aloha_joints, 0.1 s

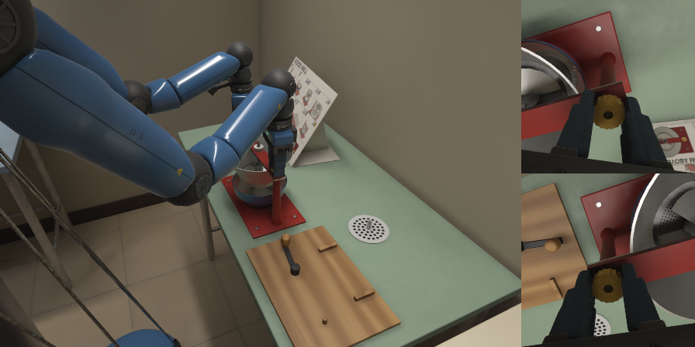R joints -21 29 79 1 -108 40, 565 -28 204, -1 0 -100, 32 95 0, 29. L joints 0 32 73 0 -105 -40, 620 216 202, 0 0 -100, 64 77 0, 29. Torso joints 801. Base. Camera 108 -618 721, 46 67 -58, 82 -58 -2
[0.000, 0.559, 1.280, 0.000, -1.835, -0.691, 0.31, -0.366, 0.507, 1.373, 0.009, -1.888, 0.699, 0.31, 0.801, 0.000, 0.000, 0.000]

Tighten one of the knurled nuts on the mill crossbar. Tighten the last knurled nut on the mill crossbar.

[-0.004, 0.559, 1.281, -0.007, -1.842, -1.195, 0.00, -0.365, 0.504, 1.377, 0.005, -1.879, 1.204, 0.00, 0.801, 0.000, 0.000, 0.000]
